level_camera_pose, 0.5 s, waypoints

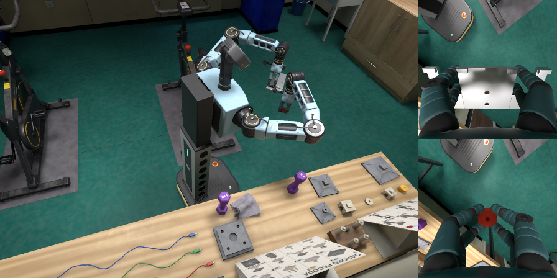R 470 982 1017, 0 100 0, 34 0 94, 10, tips 19 -13 131, 19 14 131, -19 14 131, -19 -13 131. L 452 982 1278, 0 100 -1, 33 1 94, 90, tips 18 53 132, 19 -54 132, -19 -55 132, -19 55 132. Base. Camera 1206, 3 78 62, 100 -4 0
R617746504500600500534500594010t500500500i500500500m500500500r500500500 L613745569500600499533501594090t500500500i500500500m500500500r500500500 B500500500

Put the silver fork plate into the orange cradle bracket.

R617746504500600500534500594008t499501500i500498500m500497500r500502499 L613745569501600499533501594075t500474501i500539498m500543497r500458498 B510505523
